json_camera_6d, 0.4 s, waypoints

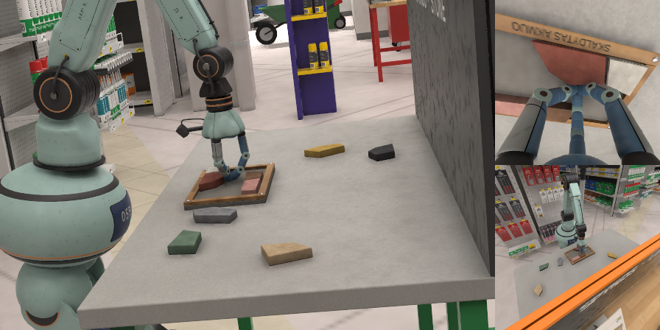R -40 21 1848, 14 96 24, 41 -27 87, 0, tips 0 -8 146, 6 4 145, -7 4 145. Base. Camera 485, -13 -96 -24
{"arm": {"position": [-0.040, 0.021, 1.848], "rotation": [-0.904, 0.021, 0.427, 0.405, -0.274, 0.872], "gripper": 0.000, "thumb": [0.000, -0.008, 0.146], "index": [0.006, 0.004, 0.145], "middle": [-0.007, 0.004, 0.145]}, "base": [0.000, 0.000, 0.000]}

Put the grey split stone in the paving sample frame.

{"arm": {"position": [-0.039, 0.016, 1.847], "rotation": [-0.904, 0.021, 0.427, 0.406, -0.274, 0.872], "gripper": 0.003, "thumb": [0.000, -0.009, 0.146], "index": [0.008, 0.005, 0.147], "middle": [-0.008, 0.005, 0.146]}, "base": [0.000, 0.000, 0.000]}
